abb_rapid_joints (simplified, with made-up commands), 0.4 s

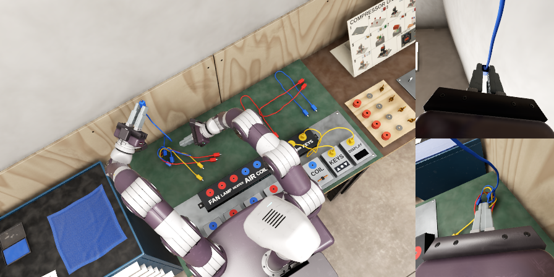R joints -7 50 34 67 -86 -51 -144, 560 46 115, 25 81 -53, 95 -31 -1, 0. L joints 15 28 13 97 -63 -99 42, 562 122 525, 45 -79 42, 87 49 -1, 15. Torso joints 800. Base. Camera -95 110 1554, 39 -11 -91, -50 -86 -12
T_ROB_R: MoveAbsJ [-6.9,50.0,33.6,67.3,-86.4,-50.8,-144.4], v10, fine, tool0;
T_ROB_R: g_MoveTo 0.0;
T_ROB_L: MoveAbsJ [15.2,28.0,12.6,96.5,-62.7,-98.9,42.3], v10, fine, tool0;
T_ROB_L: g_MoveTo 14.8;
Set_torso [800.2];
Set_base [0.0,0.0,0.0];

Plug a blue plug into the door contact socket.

T_ROB_R: MoveAbsJ [-16.8,60.2,21.5,60.9,-97.3,-32.2,-121.1], v200, fine, tool0;
T_ROB_L: MoveAbsJ [20.9,35.4,9.1,85.6,-64.9,-99.4,50.5], v200, fine, tool0;
T_ROB_L: g_MoveTo 0.4;
Set_base [0.0,0.1,0.0];
